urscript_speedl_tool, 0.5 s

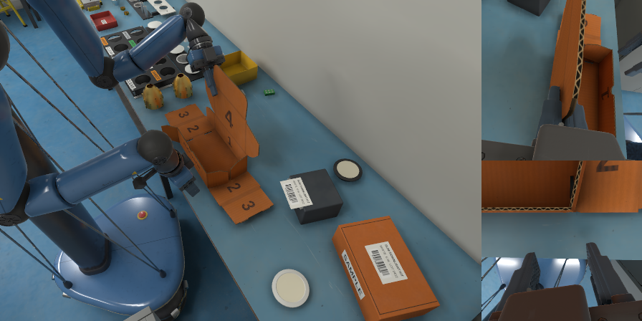R -149 722 510, 16 96 25, 65 9 -76, 56. L -70 587 750, 32 67 -67, -87 -7 -48, 7. Base. Camera 1578, 0 77 64, 100 0 0

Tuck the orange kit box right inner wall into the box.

speedl(in_tool([-0.023, 0.210, -0.040, 0.34, 0.37, -0.54]), a=5) # right
rq_move(103) # right
speedl(in_tool([0.000, 0.000, 0.000, 0.00, 0.00, 0.00]), a=5) # left
rq_move(252) # left
set_base([0.000, 0.000, 0.000])
